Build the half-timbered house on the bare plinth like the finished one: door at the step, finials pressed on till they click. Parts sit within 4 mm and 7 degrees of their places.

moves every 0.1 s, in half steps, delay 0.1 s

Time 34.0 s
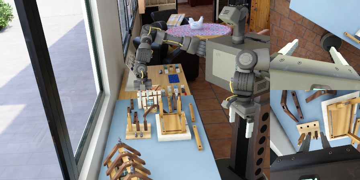C525 R495694623501600500600499497034e513603677 L595664482500600500479500598110e655585473

R413536449
R423540455
R439536464
R457528473
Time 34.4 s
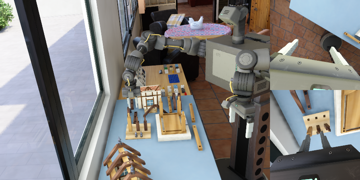C525 R478700612501600500600499497034e512610660 L595664482500600500479500598110e655585473

R474518485
R485510494
hold
hold
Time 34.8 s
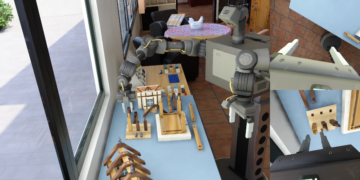C525 R471704608500600500600500497034e512615651 L595664482500600500479500598110e655585473

hold
R502512501500504500500
R502526501502506501500
R501542503
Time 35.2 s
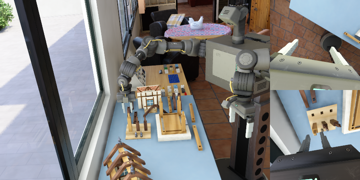C525 R471705608500600500600500496034e512616651 L595664482500600500479500598110e655585473

R499550502
R500556500
R500554500
R500540500
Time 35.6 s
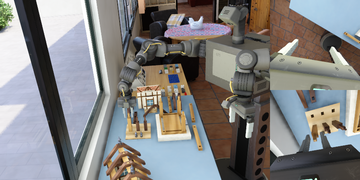C525 R471715608500600501600500494034e511622650 L595664482500600500479500598110e655585473

R500524500
R500508500
hold
hold
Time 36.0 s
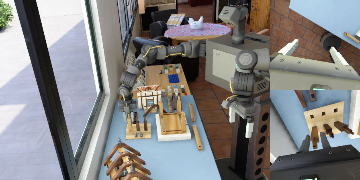C525 R471721608500600501600500494034e511627649 L595664482500600500479500598110e655585473

hold
hold
R500500500500500500466
hold
hold
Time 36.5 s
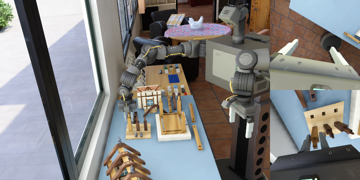C525 R471721608500600501600500494022e511627650 L595664482500600500479500598110e655585473

hold
R502492501
R502478501
R500458500
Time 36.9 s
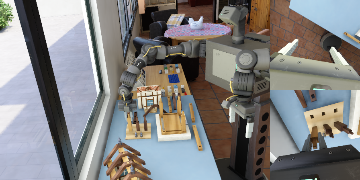C525 R471720608500600501600500494021e511626650 L595664482500600500479500598110e655585473

R501442498
R505422493e507444503
R512406486e513432501
R527404472500498500500
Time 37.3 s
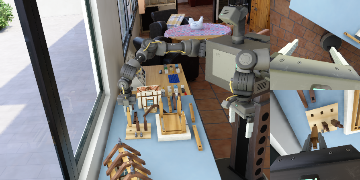C525 R472707608500600500600501494021e512619651 L595664482500600500479500598110e655585473

R544418456
R562448444
R580480438501498498500
R594506441
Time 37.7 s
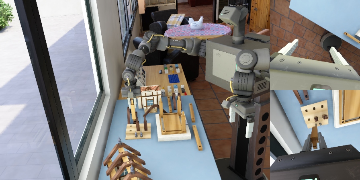C525 R482693598499600500600501495021e515607649 L595664482500600500479500598110e655585473

R602516452500498500500
R607524466500498500500e500504496
R610532481e498510495
R605540492499496497500e496516500
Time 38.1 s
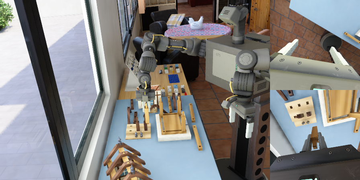C525 R503696590499600501600501496021e515608646 L595664482500600500479500598110e655585473

R595542500
R573536507
R554528510
R532516507
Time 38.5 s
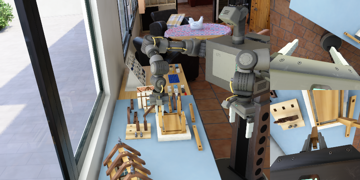C525 R520704590500600500600500498021e514612646 L595664482500600500479500598110e655586473

R516508504
hold
R500500500
R500500500
hold
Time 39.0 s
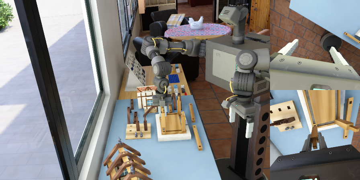C525 R524706590500600500600500498021e514613646 L595664482500600500479500598110e655586473

hold
R500502500
R497506501
R497508501
R499510502
R500512500
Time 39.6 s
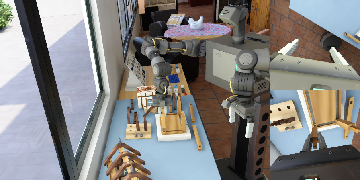C525 R523707591500600500600500498021e514614646 L595664482500600500479500598110e655586473

R502516501
R500518500
R500518500
R500516500
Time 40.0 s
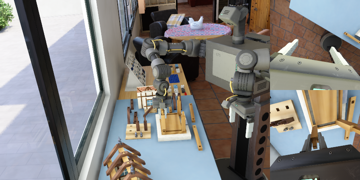C525 R523710591500600500600500498021e513616645 L595664482500600500479500598110e655586473

R500512500
R500510500
R500508500
R502510501
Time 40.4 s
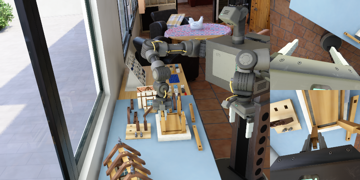C525 R523713590500600500600500498021e513619645 L595664482500600500479500598110e655586473

R502512501
R500510500
hold
hold
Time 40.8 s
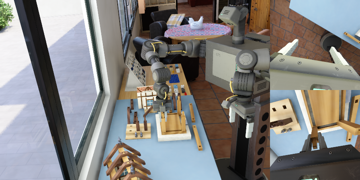C525 R523715591500600500600500498021e513620645 L595664482500600500479500598110e655586473

R500500500
hold
hold
R500500500500500500513
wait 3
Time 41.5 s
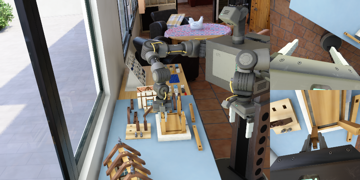C525 R523715590500600500600500498029e513620645 L595664482500600500479500598110e655586473

R502492501
R501478503
R499460502
R500450500
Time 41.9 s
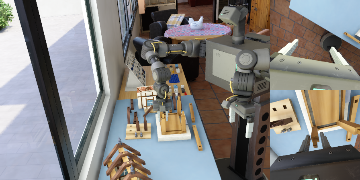C525 R523714591500600500600500498034e513619645 L595664482500600500479500598110e655586473

R502452501e507460505
R500462500
R500474500
R500488500
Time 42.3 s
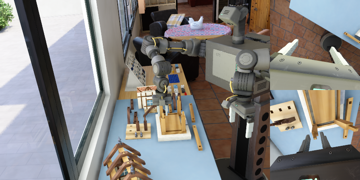C525 R523704591500600500600500498034e514612646 L595664482500600500479500598110e655585473

R500496500
hold
R500498500
hold
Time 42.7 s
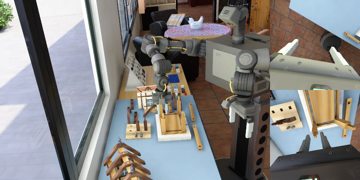C525 R523703591500600500600500498034e514611646 L595664482500600500479500598110e655585473

hold
hold
R500496500e499494502 L500494500e500494500
R500486500e499484502 L500484500e500484500
R500472500e499472502 L500472500e500472500
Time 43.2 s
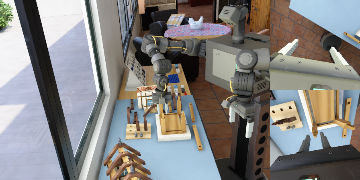C525 R523702590500600500600500498034e514611646 L595663482500600500479500598110e655585473

R500462500e499464502 L502462501e500462500
R500452500e499454502 L501452503e500456500
R500444500e501448503 L499444502e501450503
R499448502e501450503 L500448500e501452503
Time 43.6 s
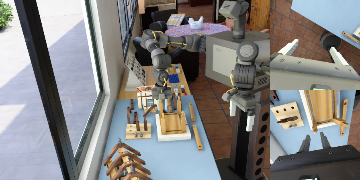C525 R523693590500600500600500498034e514603646 L595655482500600500479500598110e656578473

R501454503e499456502 L500454500e500456500
R502458501e499458502 L500456500e500456500
R500456500e500456500 L500456500e500456500
R500456500e500454500 L500454500e500456500
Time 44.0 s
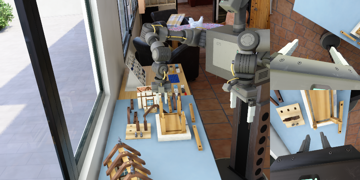C525 R523684590500600500600500498034e514594647 L595645482500600500479500598110e656568474

R500456500e500456500 L500456500e500456500
R500458500e500458500 L500458500e500458500
R500460500e499458502 L500460500e500458500
R500458500e499456502 L500456500e500458500
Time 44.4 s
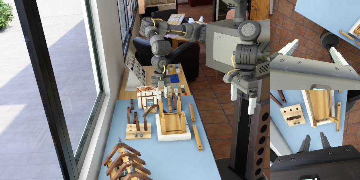C525 R523675590500600500600500498034e514585647 L595636482500600500479500598110e656560474

R500458500e499458502 L500458500e500458500
R500458500e499458502 L499458502e500458500
R502458501e499458502 L500460500e500458500
R500460500e499458502 L500460500e500458500
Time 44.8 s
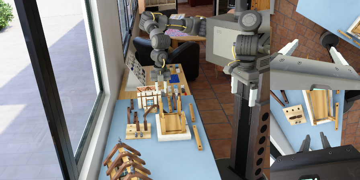C525 R523666590500600500600500498034e514576647 L595627482500600500479500598110e656551474

R500460500e499460502 L500460500e500460500
R500460500e499460502 L499460502e500460500
R500460500e499460502 L500460500e501460498
R499462502e499460502 L502460501e501460498
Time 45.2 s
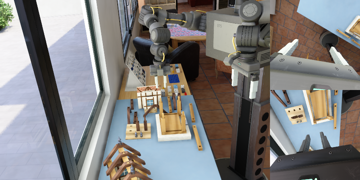C525 R523658590500600500600500498034e514568647 L595619482500600500479500598110e656543474

R501468503e498464499 L502466501e499462497
R500474500e498470499 L499476502e499470497
L500488500e499484497
hold
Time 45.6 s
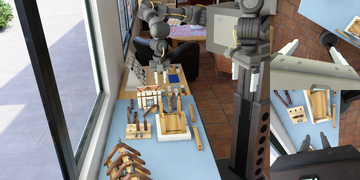C525 R523652591500600500600500498034e514560646 L595613482500600500479500598110e655535473

R500498500
hold
hold
hold
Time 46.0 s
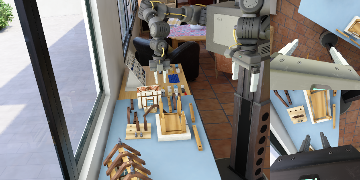C525 R523652590500600501600500498034e514560646 L595613481500600500479500598110e655535473

R498508514499492502500
R495522528500484500500
R491536548500474500500
R487544562500466500500
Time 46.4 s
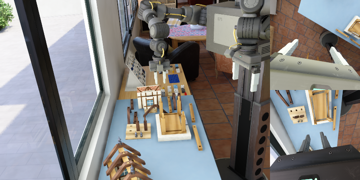C525 R523655594500600500600500505034e513561649 L595613481500600500479500598110e655534473

R488550571500462500500
R488550571500462500500
R488550571500460500500
R489550569500460500500e491524557
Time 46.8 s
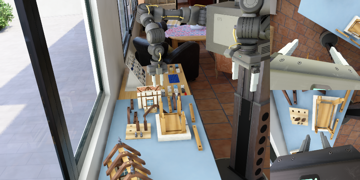C525 R520665608500600500595500532034e510567660 L595613482500600500479500598110e655534473

R489550569500462500500e494524560
R488550571500462500500e496526561
R487552573500460500500e498528562
R486548570500460500500
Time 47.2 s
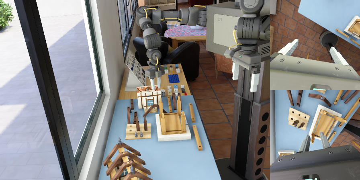C525 R517675622500600500583500556034e509573672 L595613481500600500479500598110e656535473

R488552571500460500500
R487550568499462502500e507548572
R489550569499462502500e509548573
R488550571500460500500e516548572 Le502502501
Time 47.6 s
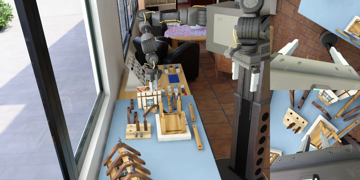C525 R514686637499600500564500577034e509580685 L595613482500600500479500598110e655535473

R486550570500460500500e518546570
R486550570500460500500e520538562
R487550568500460500500e519528553
R487550568499460502500e523530555
